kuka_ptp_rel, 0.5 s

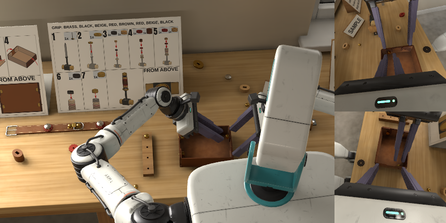R joints 69 41 -79 100 88 -62 -29, 475 -54 54, 6 51 -86, 99 -12 0, 84. L joints 68 29 -80 75 111 -59 -64, 512 -6 43, -8 -70 -71, -99 11 0, 19. Torso joints 334. Base. Camera -490 271 1407, 63 -7 -77, -14 -99 -2

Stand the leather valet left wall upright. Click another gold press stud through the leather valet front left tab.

R: PTP_REL {A1 -0.10, A2 -0.03, A3 -0.04, A4 -0.09, A5 -0.05, A6 0.09, A7 -0.08}
L: PTP_REL {A1 13.21, A2 4.66, A3 -6.66, A4 9.65, A5 -11.74, A6 -9.71, A7 -0.53}
L: GRIP(25.4)
SET_torso({t1 1.0})
